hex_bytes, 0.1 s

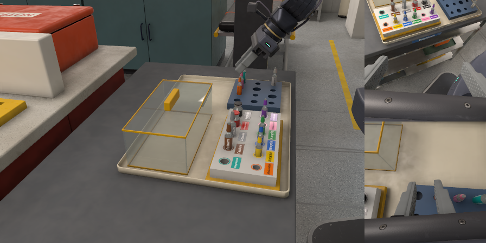R 153 364 923, -63 77 8, 12 0 99, 26. L 422 206 481, -50 66 56, 70 -7 71, 110. Camera 1287, -2 51 86, 100 4 0

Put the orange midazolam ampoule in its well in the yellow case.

7D983C8287ED80B80CC3D800800800800800800000
